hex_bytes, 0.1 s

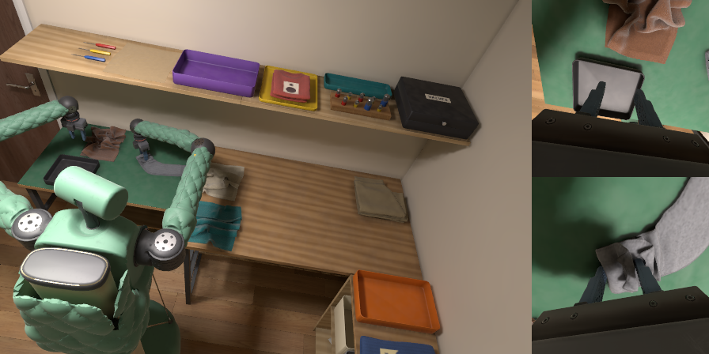R -504 1530 1486, 8 99 -11, 59 -13 -80, 47. L -806 1354 1409, 0 100 0, 100 0 -10, 48. Base. Camera 1547, 11 73 68, 99 -15 0

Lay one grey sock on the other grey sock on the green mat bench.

7FC82C80B7957FD800A468027FC803800800800900800800800
